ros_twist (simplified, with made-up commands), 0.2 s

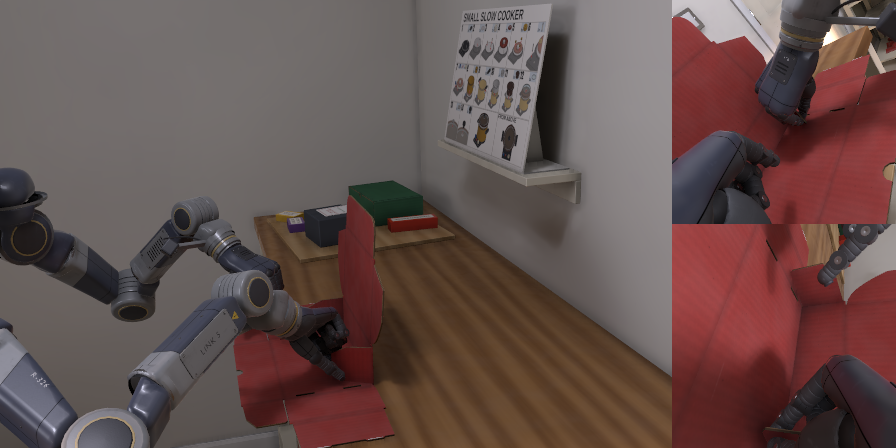R 608 -88 881, 54 -21 -82, 37 93 1, 0, tips 13 37 124, 17 48 125, 6 45 61, -10 43 56, -22 42 51. L 505 69 921, 18 -19 -97, -67 70 -26, 71, tips 15 12 123, 15 -105 124, 6 -43 75, -10 -40 66, -21 -39 59. Base. Camera 445 -1094 1421, 17 95 -28, 98 -19 -6

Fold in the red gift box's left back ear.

right_twist: {linear: {x: 0.000, y: 0.000, z: 0.000}, angular: {x: 0.00, y: 0.00, z: 0.00}}
right_gripper: {position: 0.001}
right_thumb: {thumb_x: -0.015, thumb_y: -0.001, thumb_z: 0.005}
right_index: {index_x: 0.000, index_y: 0.000, index_z: 0.000}
right_middle: {middle_x: 0.000, middle_y: 0.000, middle_z: 0.000}
right_ring: {ring_x: 0.000, ring_y: 0.000, ring_z: 0.000}
right_little: {little_x: 0.000, little_y: 0.000, little_z: 0.000}
left_twist: {linear: {x: 0.000, y: 0.000, z: 0.000}, angular: {x: 0.00, y: 0.00, z: 0.00}}
left_gripper: {position: 0.071}
left_thumb: {thumb_x: 0.000, thumb_y: 0.000, thumb_z: 0.000}
left_index: {index_x: 0.000, index_y: 0.000, index_z: 0.000}
left_middle: {middle_x: 0.000, middle_y: 0.000, middle_z: 0.000}
left_ring: {ring_x: 0.000, ring_y: 0.000, ring_z: 0.000}
left_little: {little_x: 0.000, little_y: 0.000, little_z: 0.000}
cmd_vel: {linear: {x: 0.000, y: 0.000}, angular: {z: 0.00}}
